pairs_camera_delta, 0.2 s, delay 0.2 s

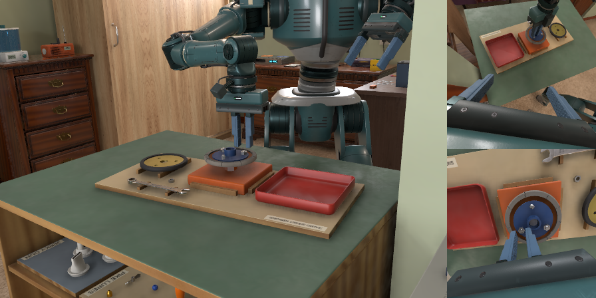R 47 -18 1034, 4 95 29, -91 -8 41, 18. L 337 -208 1052, -53 85 3, -36 -25 90, 110. Base. Camera 396, -4 -95 -30

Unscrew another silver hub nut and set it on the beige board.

R: position x=+0 y=+0 z=+0 rotation rx=+2.4 ry=+48.3 rz=+15.1 | L: position x=+0 y=+0 z=+0 | base forward=+0 left=+0 turn_left=+0.0
